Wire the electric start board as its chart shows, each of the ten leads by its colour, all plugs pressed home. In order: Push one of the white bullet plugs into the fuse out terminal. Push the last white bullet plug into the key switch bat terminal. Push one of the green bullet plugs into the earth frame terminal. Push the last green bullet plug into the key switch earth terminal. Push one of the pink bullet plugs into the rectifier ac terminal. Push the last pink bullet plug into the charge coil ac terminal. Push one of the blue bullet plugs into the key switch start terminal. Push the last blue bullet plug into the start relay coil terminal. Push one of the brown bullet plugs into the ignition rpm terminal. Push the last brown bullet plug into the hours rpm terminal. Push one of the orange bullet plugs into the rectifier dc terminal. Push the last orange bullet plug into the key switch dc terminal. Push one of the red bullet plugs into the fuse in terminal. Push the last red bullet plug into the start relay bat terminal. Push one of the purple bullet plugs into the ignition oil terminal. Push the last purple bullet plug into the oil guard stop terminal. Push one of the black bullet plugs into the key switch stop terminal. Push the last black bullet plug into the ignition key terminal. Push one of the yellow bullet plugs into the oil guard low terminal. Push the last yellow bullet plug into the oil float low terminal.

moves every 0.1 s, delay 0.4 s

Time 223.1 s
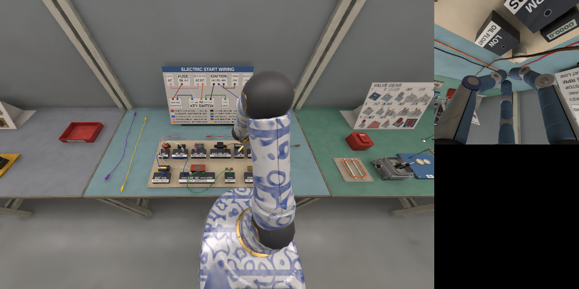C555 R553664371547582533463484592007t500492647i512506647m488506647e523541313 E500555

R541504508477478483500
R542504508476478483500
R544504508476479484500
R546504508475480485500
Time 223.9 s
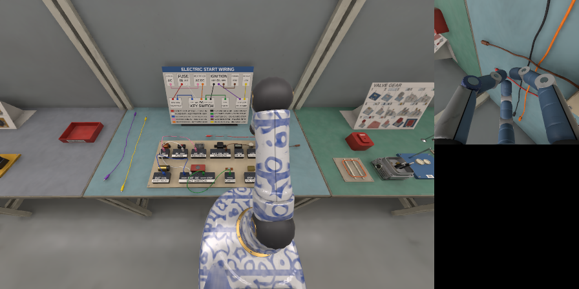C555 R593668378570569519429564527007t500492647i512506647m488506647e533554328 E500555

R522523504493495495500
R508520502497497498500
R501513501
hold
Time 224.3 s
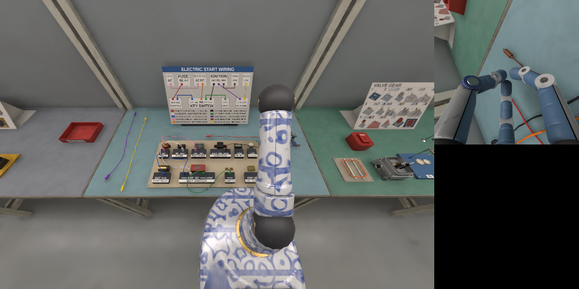C555 R612671381576563515437578494007t500492647i512506647m488506647e540565335 E500555

R499501500501500500500
R500500500
hold
hold
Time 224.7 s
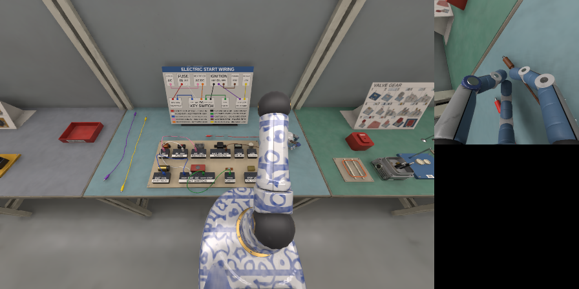C555 R615678382577562514440579488007t500492647i512506647m488506647e541571338 E500555

R502500500
R504502500500501500500
R508504501
R510506501500502500500
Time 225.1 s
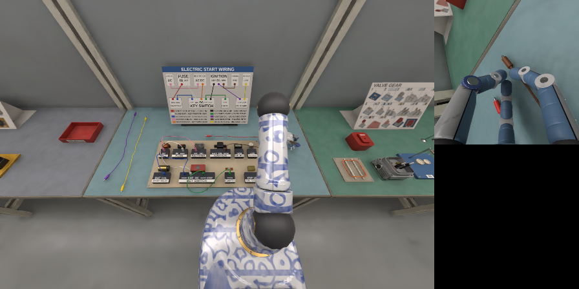C555 R615679382577561515440579488007t500492647i512506647m488506647e541571338 E500555

R512509501500502500500
R511510501500502500500
R507509501
R504508500
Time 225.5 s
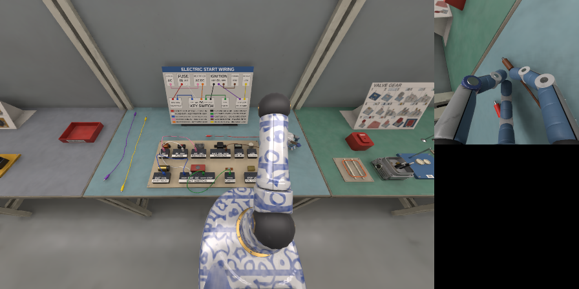C555 R618680382578562513439579490007t500492647i512506647m488506647e543573339 E500555

R502505500
R501504500i499502500m499502500
Rt500501499i500505501m499504501
Ri500507501m498507502
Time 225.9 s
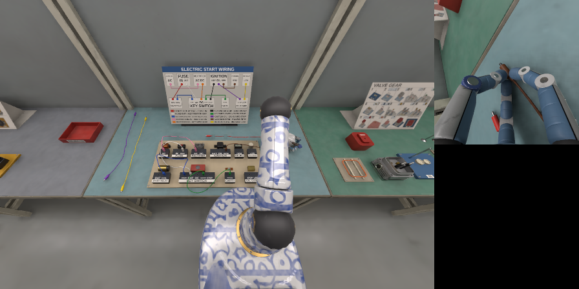C555 R622684383578561512439579491007t500492647i512505646m489506646e545577341 E500555

Rt500502499i500510502m498509503
Rt500502498i500512502m497510503
Rt500502499i490502498m509500498
Ri482494490m517493490
Rt500499501i484494490
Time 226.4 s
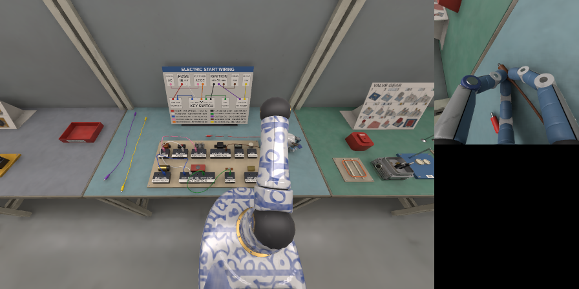C555 R622684383578561512440579491006t500492646i512505646m489505646e545577341 E500555

Rt500499502i487497492m514496492
Rm513498493
hold
Rt500501501
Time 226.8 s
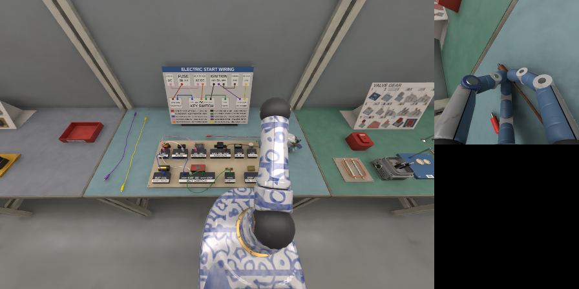C555 R622685383578561512439579491001t500492646i509503645m492503645e545578341 E500555

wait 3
R501499499
R501494499
R500483499
R495473499501500501500t500500497
R483466497502501505500t500500495
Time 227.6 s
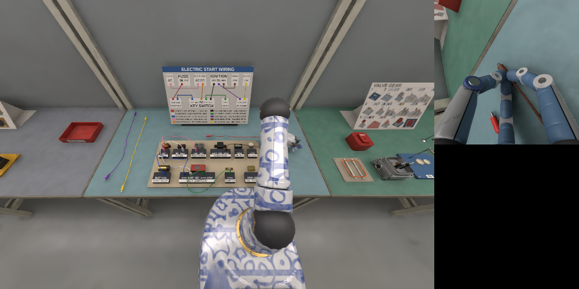C555 R622684382578561512439579491001t500492648i508504644m493504644e545577341 E500555

R470463494504502511500t500498496
R458469490507504518500t500501499
R450478488508506524500t500501502
R448485489508507527500t500502502
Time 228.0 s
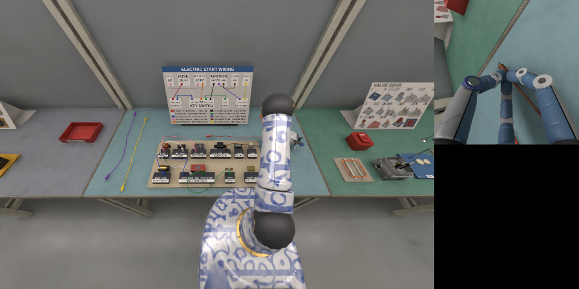C555 R619674382576564513437577492001t500491646i507504644m493504644e544567336 E500555

R447488489508509530500
R448490489508510532500
R450492490507509533500t500502500
R450493490506510534500
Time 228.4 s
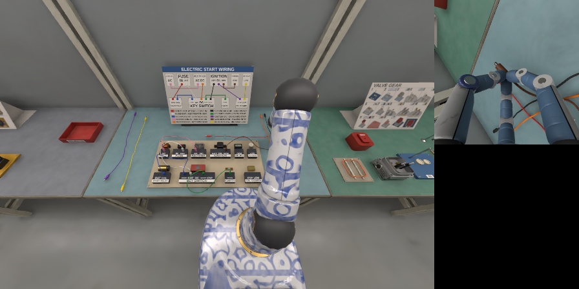C555 R595664377550585517414550507001t500491646i507504644m493504644e547548321 E500555

R450493490504510533500t500503500
R449493490503510533500
R448493489502510533500
R447492489501509531500
